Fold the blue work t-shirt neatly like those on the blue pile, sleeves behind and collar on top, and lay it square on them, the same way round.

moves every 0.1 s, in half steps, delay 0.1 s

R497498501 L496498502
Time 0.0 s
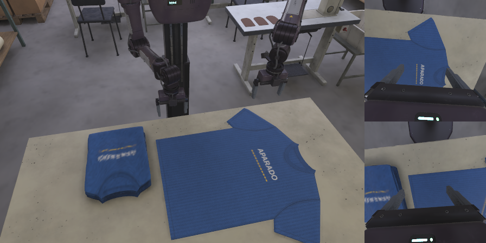C547 R488706452500600500598500518110e445665531 L593686459500600500598500518110e619589523

B500504500
R498500503 B500513500
B500526500
B500537500
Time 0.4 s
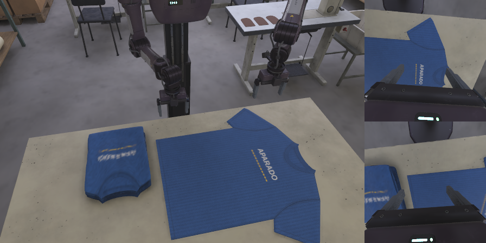C547 R489706452500600500598500518110e447665531 L594685460500600500598500518110e622589523

B500544500
L511502504 B500547500
B500546500
B500541500
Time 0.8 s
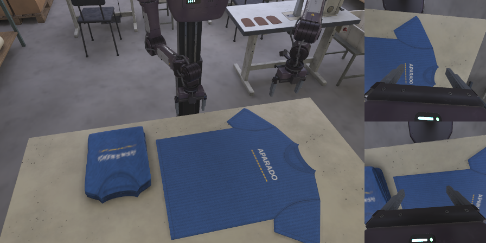C547 R511705456500600500598500518110e465665534 L616686464500600500598500518110e640589526

B500532500
R488500500 B500521500
B500509500
hold
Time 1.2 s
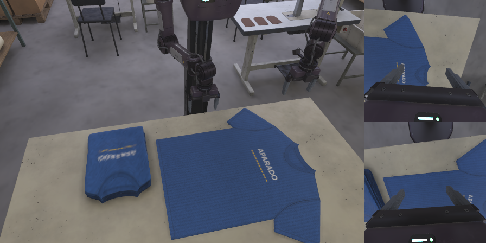C547 R524706458499600500598501518110e480665537 L629686466499600500598501518110e654589529

hold
hold
hold
hold
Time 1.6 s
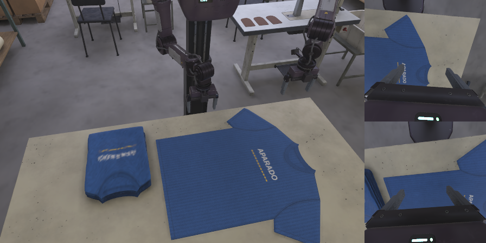C547 R522706458500600500598500518110e480665537 L627685465500600500598500518110e654589529

hold
hold
hold
hold
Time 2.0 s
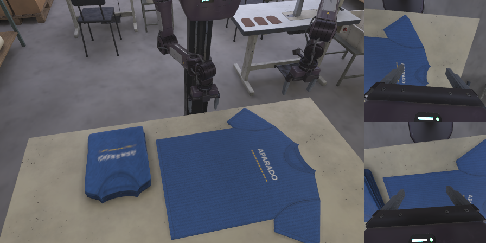C547 R523706458500600500598500518110e480665537 L628686466500600500598500518110e654589529

R495500492 L497504498500506500500
R494500483500500500495 L499512497500512500495
R493502477 L500516496500516500500
R489502475498500499493 L498518492500518500493
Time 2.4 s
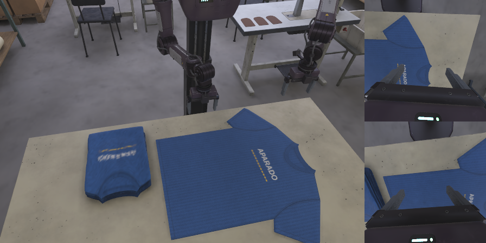C547 R522706456500600500598500518110e481665536 L628688465500600500599500512110e654589528

R497498501500500500500 L496498502500500500500
L498488508
R500498512
hold
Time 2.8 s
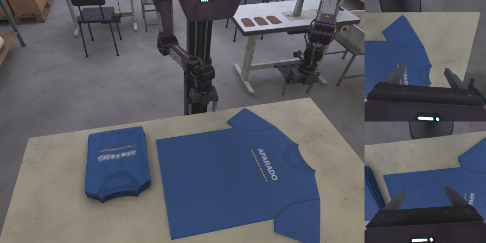C547 R522706455500600500598500518103e481664535 L628688465499600500599500510103e654590528

hold
hold
R499498497498498499500
R507496488493494500500
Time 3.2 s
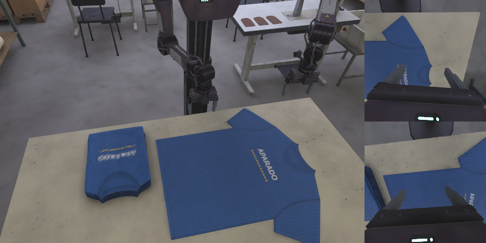C547 R522706455500600500598500518103e481664535 L628688465499600500599500510103e654590528

R519494472486484501500
R534490455477472503500
R547488440470462503500
R560486429464452502500
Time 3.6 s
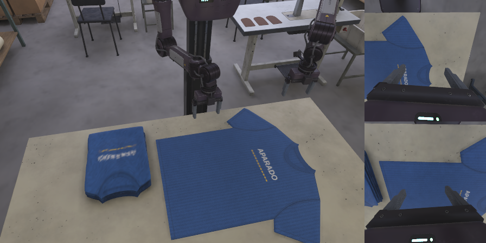C547 R528705447499599487594505533103e479664530 L628688465500600500599500510103e654590528

R570488428461442503500
R575492435460434504500e470474422
R571502447463426508500e463466413
R555518458469422510500e460458414
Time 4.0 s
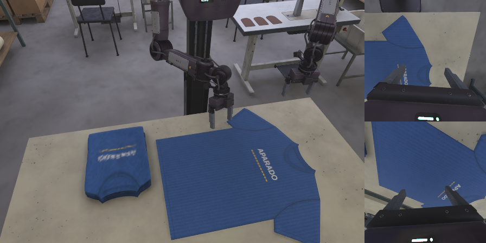C547 R544703432508592461570523568103e474660516 L628688465499600500599500510103e654590528

R528536468478424513500e459448416
R492550479490426517500e457440419
R451560485499432521500e456434425
R408566490509442524500e455428431
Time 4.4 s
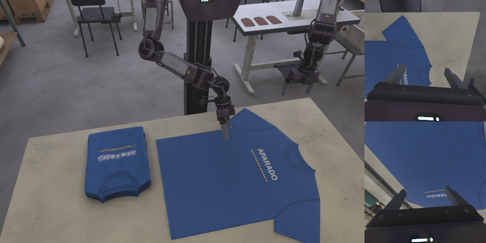C547 R548712425521588457520539590103e465649497 L628688465499600500599500510103e654590528

R369560490518454525500e457424440
R340544492525466524500e459426451
R326526495528476523500e463430460
R327510498529488522500e470436468
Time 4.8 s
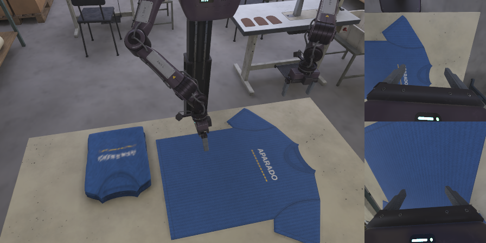C547 R519724422515596476484526595103e454634485 L628688465500600500599500510103e654590528

R337496501527496518500e475442476
R359486507524502514500e480452483
R386480509519506511500e488464486
R419482508514506508500e494474490
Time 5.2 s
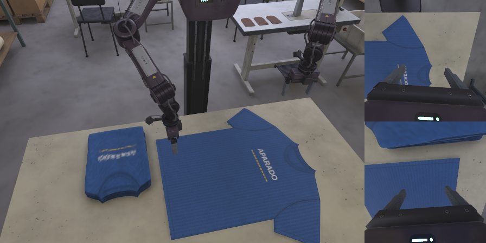C547 R489724422504600493479508598103e445621481 L628688465500600500599500510103e654590528

R452488507509502505500e502486492
R481494505e508496495
hold
hold
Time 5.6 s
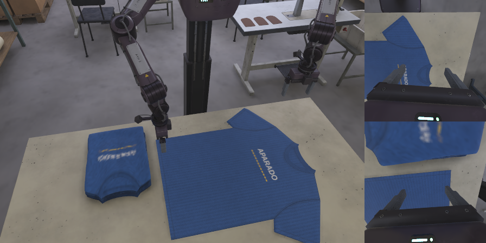C547 R477721423500600500482500598103e443617480 L628688465500600500599500510103e654590528

hold
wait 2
R498498503
R499496506
hold
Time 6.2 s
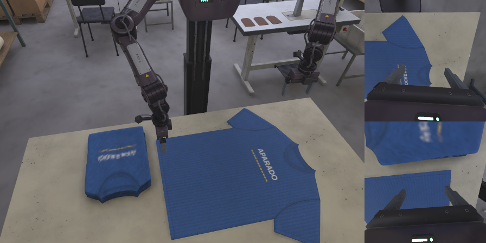C547 R477721423500600500482500598103e443617480 L628688465500600500599500510103e654590528

hold
hold
R499502502500502500497 L498506499500508500497
R499506502500502500495 L499514495500516500500
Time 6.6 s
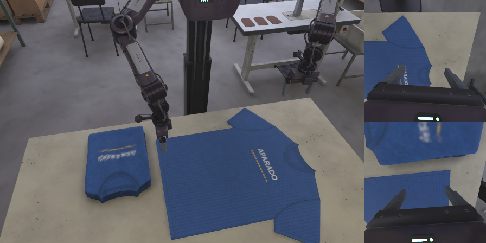C547 R477721423500600500482500598103e443617480 L628688465500600500600500510103e654590528

R501510503 L500518493500520500500
R501510503 L500520493498522499500
R498510503 L498524492498524499495
R498510503500500500492 L498526492500528500490
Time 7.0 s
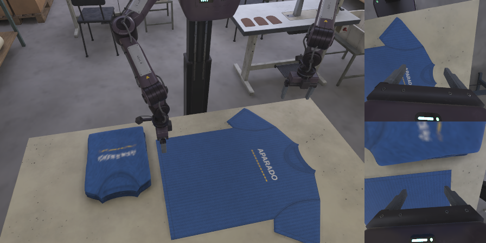C547 R477723423500600500482500598098e444618480 L628692463500600500600500496100e652591526

R498512503 L498530492500530500500
R499514502500500500496 L499532490498532499496
R499514502 L500534488498534499500
R501514503498500499495 L497538489500534500495
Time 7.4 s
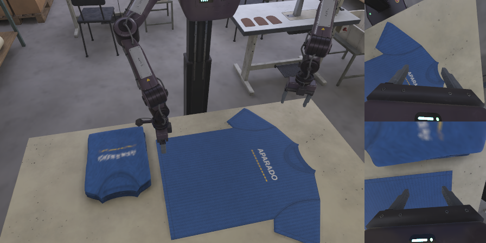C547 R477727423500600500482500598086e445619480 L628700460500600500595500470086e650593522

R498514503 L497540489500536500500e476510470
R498516503500500500496 L498542492500538500496
R498516503 L499542490498538499500
R501516503500500500495 L498544492498538499495
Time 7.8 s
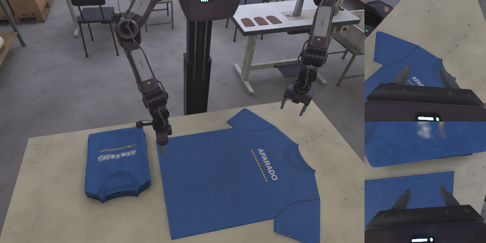C547 R477730423500600500482500598077e447621480 L627709457500600501583500445077e646596516

R501514503 L498544492500536500500
R500514504500500500496 L500546493500536500496
R500516504 L500546493497536501500
R499516502500500500496 L497546494497536501496
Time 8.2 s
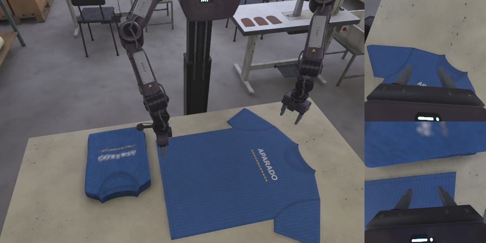C547 R477734423500600500482500598068e449623480 L627720455500600500564500423068e641601511

R499514502 L499544495500534500500
R500512504500500500496 L499542495500532500496
R500512504 L498540496498530499500e470536484
R501510503498500499497 L497538498498530499497e473540491
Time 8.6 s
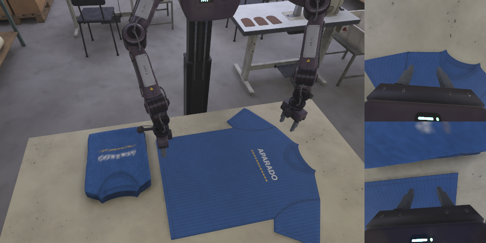C547 R477738423500600501482499598060e452625480 L627730453500600500543500410060e635606507

R500510504 L498536499498526499500
R499508506 L500532500500522500500
R500506504 L499528497500520500500
R499506502 L500524500500518500500e474532496
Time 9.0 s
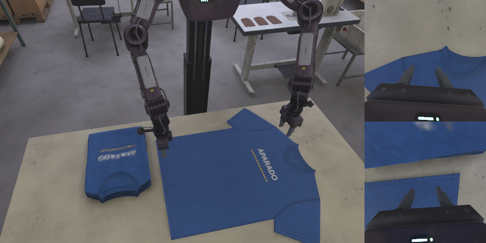C547 R477740423501600500482500598057e454626480 L627738452500600500524500403057e630613506

L499512502498510499500
R501498503500500500497 L500504504498504499497
R500496504 L499498502500500500497
L500498504500500500497
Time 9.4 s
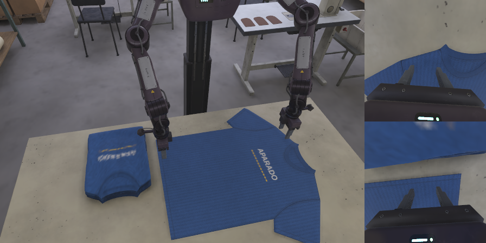C547 R477741423501600500482500598057e455627480 L627741452500600500518500402057e628617505

L498498503
hold
hold
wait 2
L500496504
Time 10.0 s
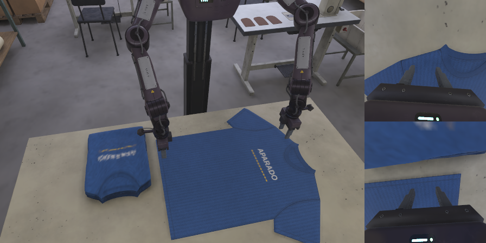C547 R477741423501600500482500598054e455627480 L627741452500600500518500402054e628617505

L499496506
L499496506
L500496504
hold
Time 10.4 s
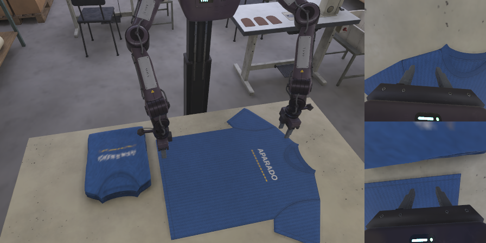C547 R477741423501600500482500598054e455627480 L626741452500600500518500402054e629617506

hold
R496508502 L504510505
R496520500 L508522507
R497526498 L508526507
R497524498 L505524503
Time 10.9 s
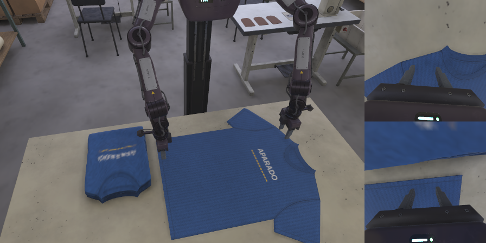C547 R476744423501600500482500598054e458628480 L627743453500600500518500402054e627619506

R498522503 L502522504
R499518506 L501518503
R498514508 L501512503
R500506507 L498508503
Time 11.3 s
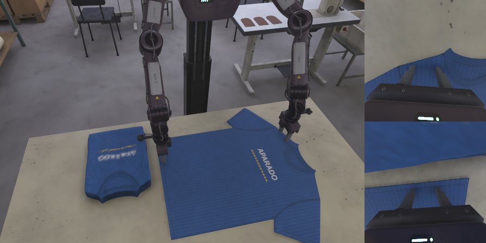C547 R476749422501600500482500598054e469632480 L628749453500600500518500402054e623624506

R501500505499500502500 L500508504
R500504507 L499506502
Re502502501 L499502502
R499504509
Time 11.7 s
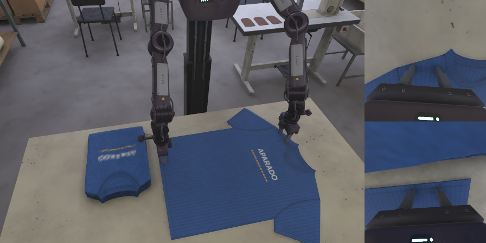C547 R476750422500600500482500598054e477634481 L628750453500600500518500402054e621626505

hold
hold
R499504509500500500495 L498502503500500500495
hold
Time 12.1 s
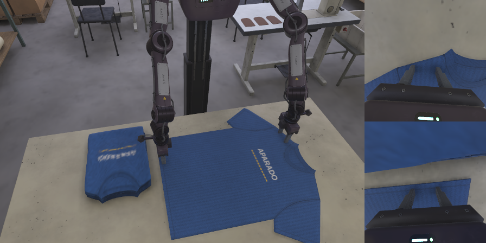C547 R476750422500600500482500598054e476634481 L628750453500600500518500402054e620626505

hold
hold
hold
hold
R498504511500500500495 L500502504500500500495
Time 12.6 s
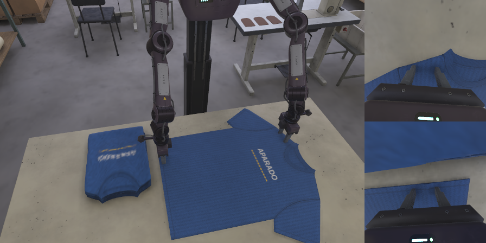C547 R476750421500600500482500598049e476634481 L628750453500600500518500402049e621626505

hold
R498504511
hold
R498504511500500500495 L500502504500498500495
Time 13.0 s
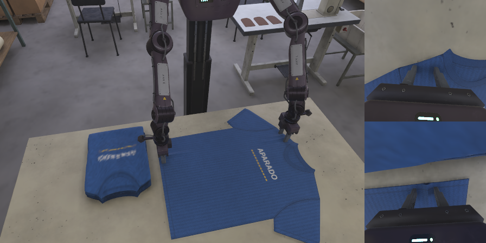C547 R476750421500600500482500598044e476634481 L628750453500600499517499402045e621626505

hold
L500502504501500498500
hold
R498504511501500498494 L500502504500500500494
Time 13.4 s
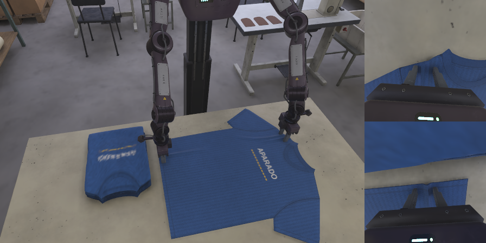C547 R476750421500600500482500598040e476634481 L628750453500600500518500402040e621626505

hold
hold
hold
R498504511500500500495 L499502506501500498495
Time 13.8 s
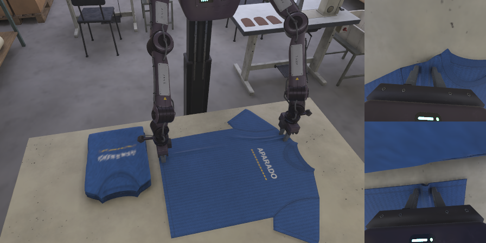C547 R476750421500600500482500598034e477634481 L628750452500600499518499402034e621626505

hold
hold
hold
R497504512500500500494 L500502504500500500495
hold
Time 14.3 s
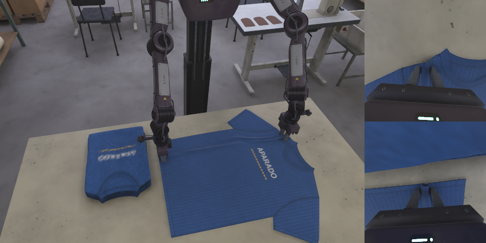C547 R476750421500600500482500598030e477634481 L628750452500600499518499402029e621626505

hold
hold
R497504512500502500495 L499502506500500500495
hold
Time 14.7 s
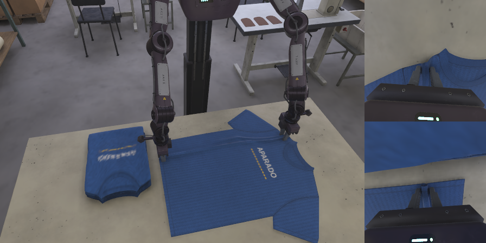C547 R476750421500600500482500598024e476634481 L628750452500600499518499402024e621626505

hold
hold
R497504512502500501494 L500502504503500499494
hold
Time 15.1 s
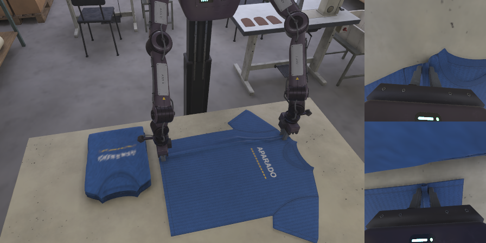C547 R476750421500600500483500599020e476634481 L628750453500600499518499402020e621626506

R500504512500500500500
hold
R497504512500500500494 L499502506500500500495
hold
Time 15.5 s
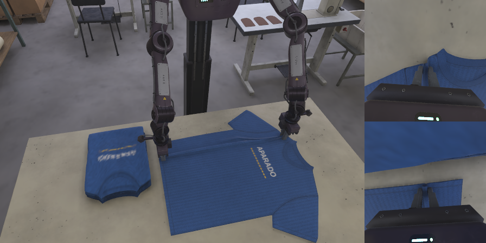C547 R476750421500600500483500598014e476634481 L628750452500600500518500402014e620626505

hold
hold
L499502506500498500495
hold
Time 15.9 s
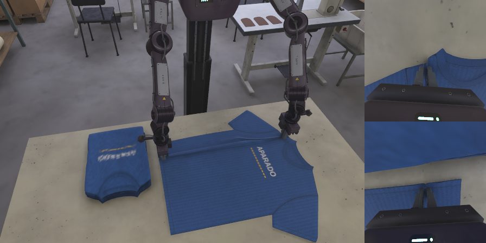C547 R476750421500600500483500598008e476634481 L628750452500600500517500402009e620626505

L500502504501500498500
hold
hold
hold
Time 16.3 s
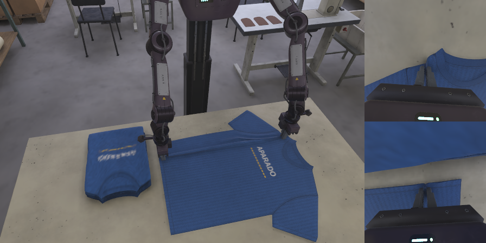C547 R476750421500600500483500598008e476634481 L628750452500600500518500402005e620626505

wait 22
R498504511
hold
hold
hold
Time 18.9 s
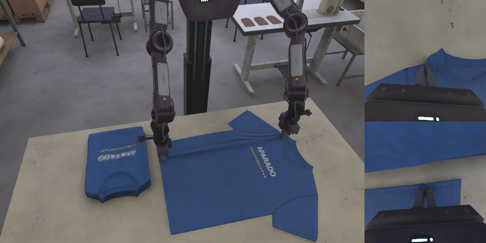C547 R476750421500600500483500598008e476634481 L628750452500600500518500402005e620626505

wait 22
R496500519 L499492506
R497486517 L499480506500500500500
R497470510500500500495 L500468504
R497458505498500499500 L499462506498500499500
